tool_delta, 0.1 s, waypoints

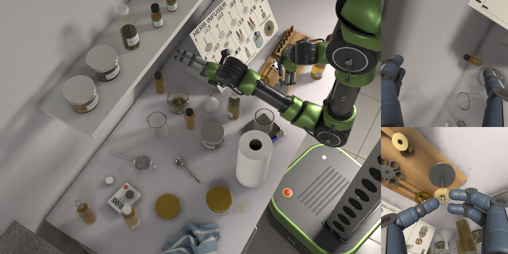R 287 1500 1053, -15 99 -7, 25 -3 -97, 12, tips 0 -16 130, 12 15 131, -12 11 130. L -53 1283 970, -73 36 58, 50 86 10, 126, tips 0 75 145, 12 -74 147, -12 -74 147. Base. Camera 1588, -4 87 49, 100 5 0

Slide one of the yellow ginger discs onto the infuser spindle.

R506499536498501500488t500502499i500496498m500499500 L500500500499501500500 B500499500
